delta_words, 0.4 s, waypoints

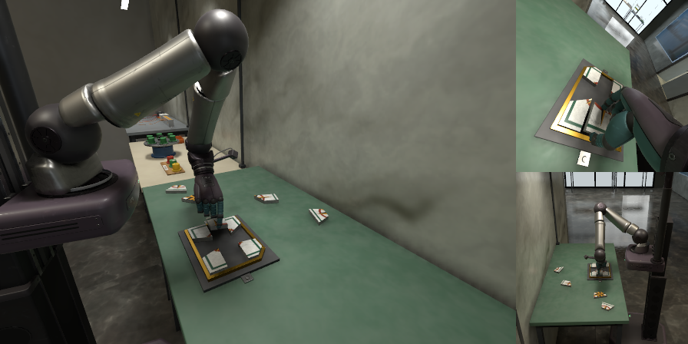R -123 378 607, 1 100 -1, 38 -1 -93, 33, tips 15 14 124, 15 79 125, 6 45 62, -10 43 56, -22 42 51. Base. Camera 425, 0 35 94, 100 0 0

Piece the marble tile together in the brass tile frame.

R down 2 near 2 tipaway 0 close 16t500522496i503477496m500499501r500500500l500500500 B500500500
